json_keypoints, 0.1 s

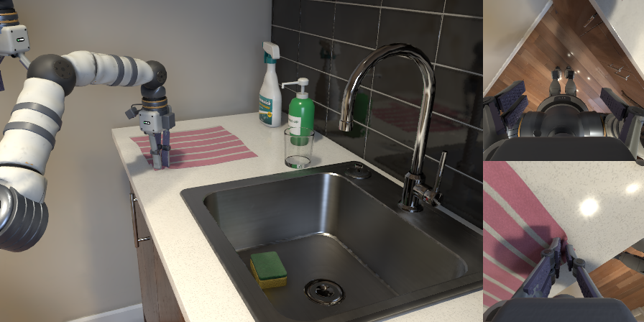R 515 -204 929, 0 0 -100, -100 -3 0, 10. L 281 -6 1143, 0 0 -100, 0 -100 0, 120. Camera -413 -841 1392, 85 37 -39, 40 -92 0
{"right": {"points": [514.2, -203.6, 1048.5, 529.8, -203.3, 928.6, 499.8, -204.2, 928.4]}, "left": {"points": [280.4, -6.3, 1262.5, 280.6, -76.4, 1142.6, 280.5, 63.6, 1142.4]}}

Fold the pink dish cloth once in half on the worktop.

{"right": {"points": [510.6, -205.5, 1045.5, 524.6, -205.2, 925.6, 497.7, -206.1, 925.4]}, "left": {"points": [280.4, -6.6, 1262.6, 280.7, -76.7, 1142.7, 280.6, 63.3, 1142.6]}}
